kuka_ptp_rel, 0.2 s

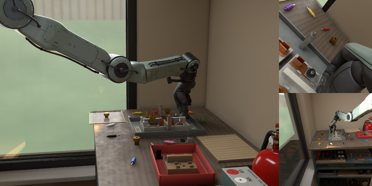R joints -16 54 43 24 -82 -77, 760 274 55, 15 -17 -97, 1 98 -17, 7, tips 20 38 149, 21 74 150, 8 54 76, -13 52 67. Torso joints 640. Base. Camera 219 -1144 500, 22 95 -22, 97 -23 0

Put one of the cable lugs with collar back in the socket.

PTP_REL {A1 0.58, A2 -1.28, A3 2.03, A4 1.11, A5 0.36, A6 1.25}
GRIP(0.0)
SET_thumb({thumb_x 1.0, thumb_y 3.6, thumb_z -1.6})
SET_index({index_x 1.0, index_y -4.3, index_z -1.4})
SET_ring({ring_x 0.0, ring_y 0.0, ring_z 1.1})
